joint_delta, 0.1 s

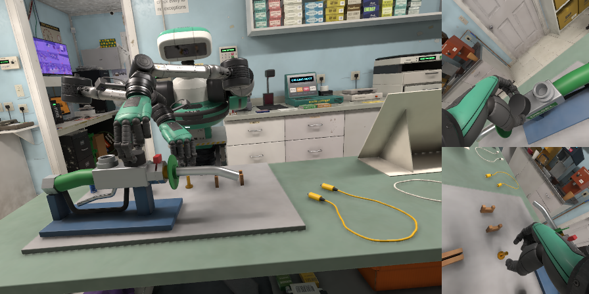R joints 116 39 -105 114 73 -50 43, 499 0 91, -1 0 -100, 75 66 0, 23, tips 15 20 124, 15 73 125, 6 43 74, -10 40 66, -22 39 59. L joints 113 -2 -92 54 68 -72 57, 668 -94 180, 3 1 -100, -100 5 -3, 42, tips 14 -16 124, 24 -73 125, 6 -72 124, -10 -43 56, -22 -42 51. Torso joints 178. Base. Camera 1233 111 329, -97 0 -26, 2 100 -9

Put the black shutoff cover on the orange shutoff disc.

R501500501498503500497501i500499500m500500500r500500500l500500500 L496495500491504497493485t505457486i497524493m500521493r500501500l501501501 T499 B500500500
